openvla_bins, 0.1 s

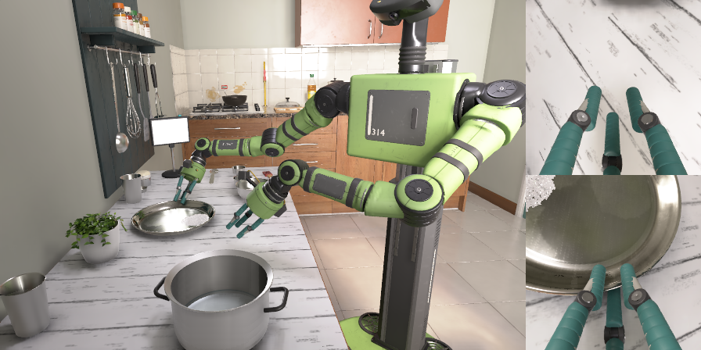R -303 92 1270, -33 87 -37, -80 -46 -38, 18. L -70 142 937, -64 65 42, 22 -37 90, 30. Camera 475, -2 -96 -29

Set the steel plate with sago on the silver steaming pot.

128 128 128 128 128 128 0 128 128 128 128 128 128 73
